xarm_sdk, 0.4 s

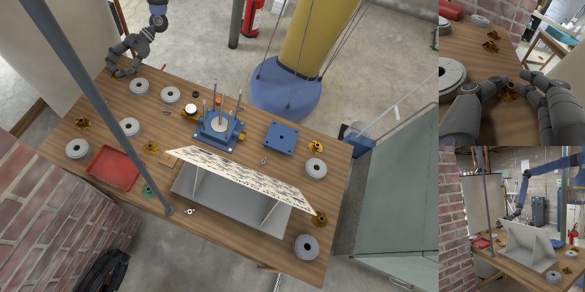R 976 -541 34, 89 -22 -41, -9 -95 31, 15, tips 0 -18 177, 15 23 178, -15 16 179. Base. Camera 1378 186 900, -37 -19 -91, -55 83 6
arm.set_servo_cartesian([976.5, -541.3, 34.3, 143.1, -59.2, 27.2])
arm.set_gripper_position(86)
arm.move_thumb(0.0, -18.0, 177.3)
arm.move_index(15.2, 23.4, 177.9)
arm.move_middle(-15.2, 16.3, 179.1)
base.move(0.0, 0.0, 0.0)

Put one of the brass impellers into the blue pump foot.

arm.set_servo_cartesian([977.2, -540.3, 40.3, 143.1, -59.3, 27.1])
arm.set_gripper_position(2)
arm.move_thumb(0.0, -10.5, 174.1)
arm.move_index(15.2, 23.0, 177.5)
arm.move_middle(-15.2, 3.6, 173.7)
base.move(0.1, 0.0, 0.0)
